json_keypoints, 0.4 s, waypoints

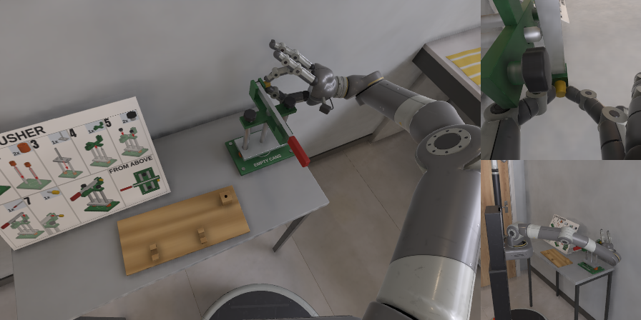R 738 23 222, 5 100 -1, 16 0 99, 11, tips 0 -19 175, 30 108 170, 0 15 178, -30 98 176. Base. Camera 169 170 804, 49 -8 -87, -4 -100 7
{"arm": {"points": [731.0, -96.7, 222.5, 735.1, 23.2, 206.4, 740.1, 23.1, 236.8], "thumb": [0.0, -18.7, 175.0], "index": [30.3, 108.1, 170.2], "middle": [0.0, 15.5, 177.7], "ring": [-30.3, 97.8, 175.6]}, "base": [0.0, 0.0, 0.000]}

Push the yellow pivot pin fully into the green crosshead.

{"arm": {"points": [730.6, -95.6, 222.1, 733.8, 24.3, 202.7, 740.0, 24.2, 240.2], "thumb": [0.0, -23.1, 175.2], "index": [30.3, 108.0, 170.5], "middle": [0.0, 19.3, 178.2]}}
